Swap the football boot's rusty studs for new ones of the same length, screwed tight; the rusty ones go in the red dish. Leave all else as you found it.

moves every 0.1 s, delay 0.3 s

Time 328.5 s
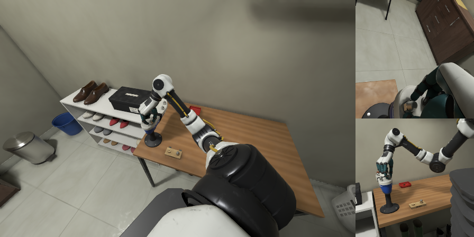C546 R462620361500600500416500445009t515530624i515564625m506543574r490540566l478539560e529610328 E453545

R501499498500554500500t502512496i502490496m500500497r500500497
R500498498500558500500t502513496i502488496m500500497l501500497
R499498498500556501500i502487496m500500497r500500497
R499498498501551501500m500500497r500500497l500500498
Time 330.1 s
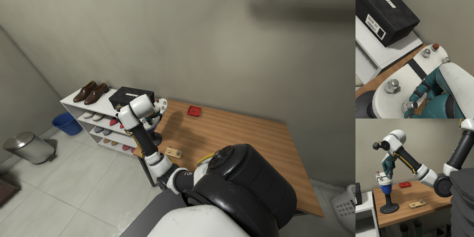C546 R462621362499600500504500600005t513532623i516560625m507544565r491540558l479541552e492627289 E453545

R501498499501452500500t501499500i500501500m500500502r500500502l500500502
R499498498500454500500
R499498498500456500500m500500502
R499498497499456500500i499501500l500499501
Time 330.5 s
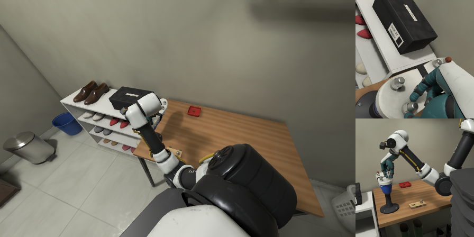C546 R462621362500600500456500590010t513529623i516563625m507544566r491540559l478541553e509629299 E453545

R499499497499453500500m500500501r500500501
R499499497499451501500t500499501i499501501m500500502r500500502l501499502
R499499498499447501500t501499501i500502501m500499504l501499502
R499498499499443501500t501499501r500500502l501499502
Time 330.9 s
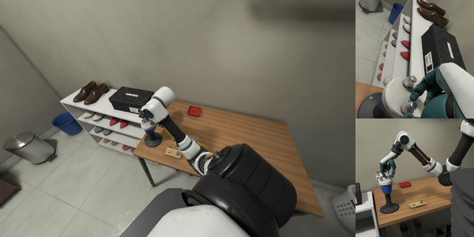C546 R462620362501600501417500555010t514529623i516564625m507544568r491540561l478540555e527624311 E453545

R499497499499447501500t501505500i500495500m499500504r499500503l500500503
R499497499499456501500l500500502
R499498499499471501500t500505500i500494500
R499498499500486500500t500504499i500497499
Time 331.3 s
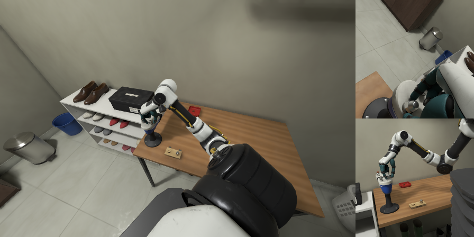C546 R462621361501600501403501478012t515528624i516566626m507543572r491540564l479539558e535611326 E453545

R500498498500496500500t501509497i501492497m500500497r500501498l500501498
R500498498t501513496i502489496r500500497l501500497
Rl501500497
R500498499500504500500t502514496i502489496m500500497r500500497l501500497
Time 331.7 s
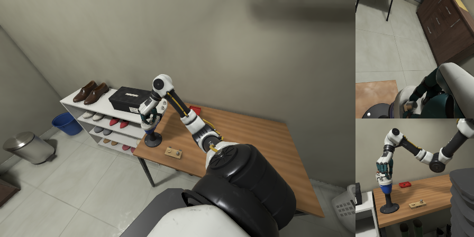C546 R462620361500600500416500446006t515531625i516561626m506543574r490540566l479539560e529610328 E453545

R500498499500524500500i501488496m500500497r500500497
R500498498500545500500m500500497l500500498
R500498498500557500500t501515496i502488496m500500497r500501497l500500498
R500498498501558500500t501515495i502487495m500500497l500501498
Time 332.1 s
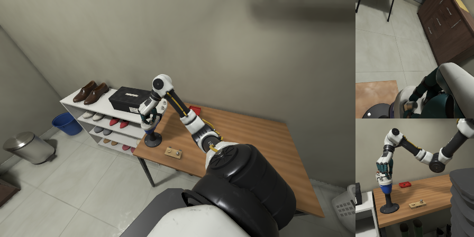C546 R462621361500600500414500450004t515532624i516560625m506544570r490540562l479539556e532610327 E453545

R499498498501554500500
R498498498500549500500m500500497r500501498l500501498
R498498499500546500500
R499498499501545500500
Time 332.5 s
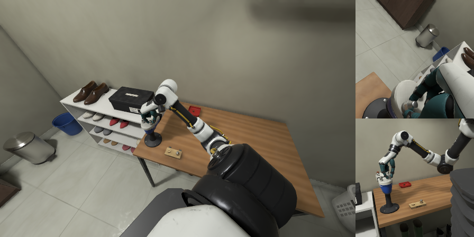C546 R462621362500600500401500512004t515533624i516560625m506544567r490541559l479540554e539615321 E453545

R499498499501544499500t503516495m500501498r500501499l500501499
R499498498500544499500
R499498498499546499500
R499498498500546499500t503513496i502490497r500501499
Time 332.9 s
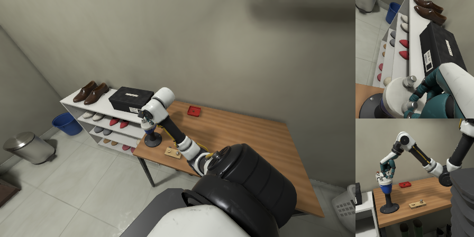C546 R462621362499600500429499570004t514533624i516559625m506544564r490541557l478541552e521627306 E453545

R499497498500542498500t501505499i501496499
R499497498500532498500t500499500i500501500r500499500
R499498499500502499500t500497500i499502500r500499501
R499498499500470499500t500496500i499503500
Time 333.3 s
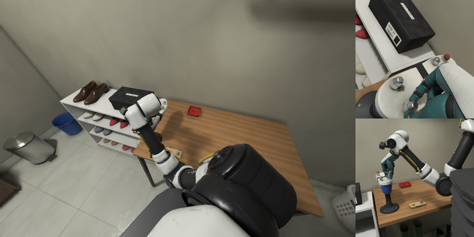C546 R462621362498600500483500599005t514533624i516560625m506545563r490542556l478542551e497628291 E453545

R500499498500453499500i500503500
R500498498500452500500i500502500
R500498498500454500500t501498500i500502500m500498503r500499504l501498502
R499498498500454500500m500499503l500499503
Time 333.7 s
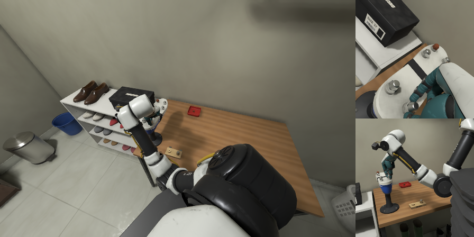C546 R462620362500600500483500598010t514529624i515563625m506545563r490542557l478542551e500628293 E453545

R499499497500455500500i500502500m500499507l500498505
R499499497499455500500m500500506r500500502l500499504
R499499497499454500500m500500504r500500502l500500503
R499499498499452501500m500500502l500500503
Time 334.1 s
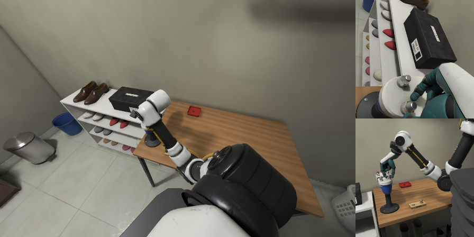C546 R462620362501600501434500575012t514527624i515565625m506543565r490541560l478540553e516628304 E453545

R499498498499448501500m500500502r500500502
R499498499499445501500r500500502
R499498499499444501500m500500502l501500501
R499498499499453501500t500505500i499496500m500500503r500499503
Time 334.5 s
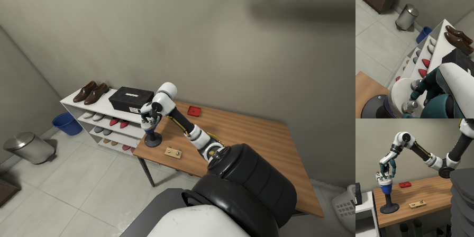C546 R462621361501600501401501513013t515527624i516567625m506543570r490541562l478540558e539614322 E453545

R498498499499469501500
R499498499500487500500i500496500
R501498499500500500500
R501498498500517500500t501504499i501496499m500501499r500501499
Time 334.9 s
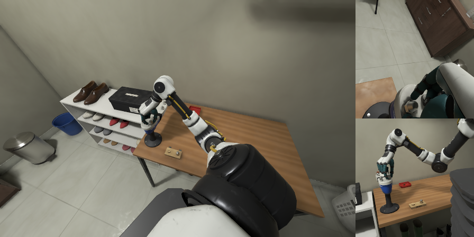C546 R462621361500600500412500452012t515528624i515566625m506543573r490540565l479539559e531610327 E453545

R500498498500538499500t501509497i501492497m500500497r500500497l500500498
R500498498500553499500t502514495i502487495
R500498498500558500500m500500497r500500497l501500497
R499498498501556501500t502513496i502488496m500500497r500500497
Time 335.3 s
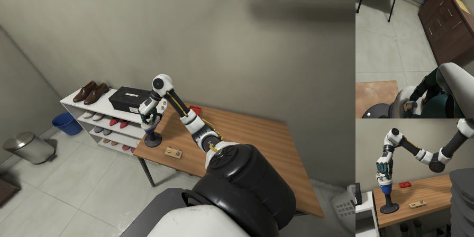C546 R462621361500600500411500455006t515531624i516561625m506543574r490540566l479539559e534611327 E453545

R499497498501551501500m500500497l501501498
R499497498501548501500m500500497r500500497l500500498
R499498499501546500500m500500497l500500498
R499498499500545499500m500500497r500500497l500500498
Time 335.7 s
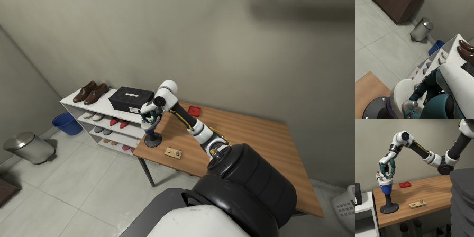C546 R462621362501600499402501520004t514533623i516560624m506544570r491540562l479540556e538616320 E453545

R499498498500544499500
R499498498500545499500t503514496m500500497r499501498l500501498
R499498498500548499500
R499497498500545499500t502508498i501493498m500500499r500500499
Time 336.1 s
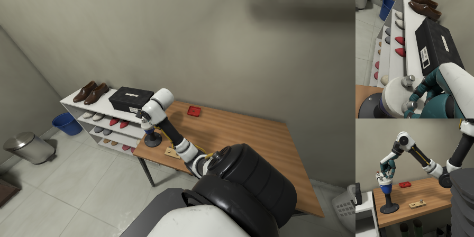C546 R462621362499600500439500579004t514533624i516560624m507544566r491540559l479540554e511629300 E453545

R499497498500540499500t500501500i500499500m500500502r501499501l500499501
R499498498500519499500t500498500i500502500m500500502
R499498499500486499500t500497500i500502500r500500501
R499498499501460499500
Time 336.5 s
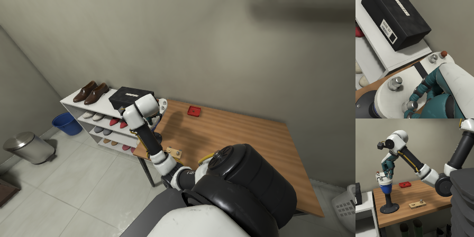C546 R462621362499600500489500599004t514533624i516560624m507544564r490540558l479541552e496628291 E453545

R501498499501451500500
R500498498500452500500
R500498498500454500500
R499498498500455500500
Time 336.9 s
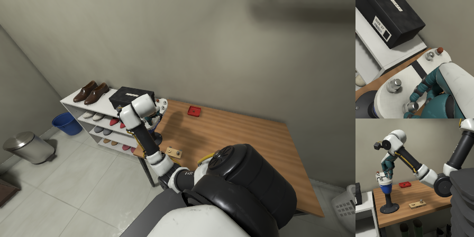C546 R462621362500600500474500596009t514530624i516563625m507544566r491540559l478540553e503629294 E453545

R499499498500454500500
R499499497499453500500t500499500m500500501r500500501l500500501
R499499497499451501500t501499500i500502500m500501503r500500502l500500503
R499498498499449501500t501498500i499503500m500501504r499501504l500499504
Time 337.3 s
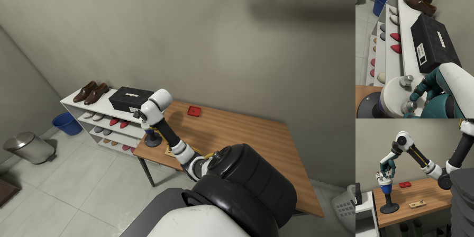C546 R462620362501600501427500568009t514529624i516563625m507544566r491540559l478540553e521627306 E453545

R499498499499446501500i499503501m500501504r499500505
R499498499499444501500r500501503l501499503
R498498499499449501500t500504500i500497500m499499505r500500504l501500503
R498497499499464501500i500495500r500500502
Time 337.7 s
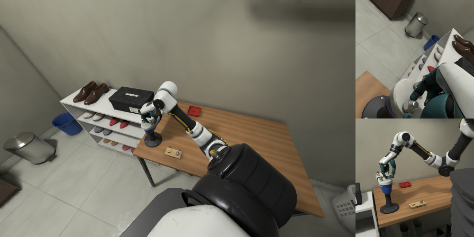C546 R462621361501600501400501500012t515528624i516565625m507544569r490540562l478539557e538613324 E453545

R499497499500481500500i500494500
R501498498500493500500t500499500i500498500
R501498498t501503499i501497498m500500499l500500499
Rt501509498i501492497m500500497r500500497l500500498
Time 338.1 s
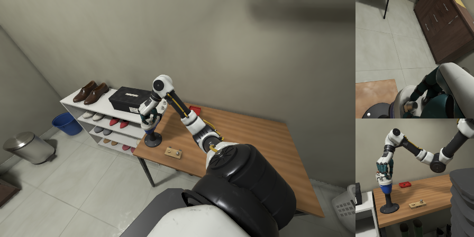C546 R462621361500600500417500444008t515530624i515563625m506543574r490540566l479539560e528610328 E453545

Rt501517496i502485495l501500497
R499498499500501500500t501515496m500500497r500500497
R500498499500517500500m500500497r500500497l501501497
R500499499500539499500m500500497r500500497
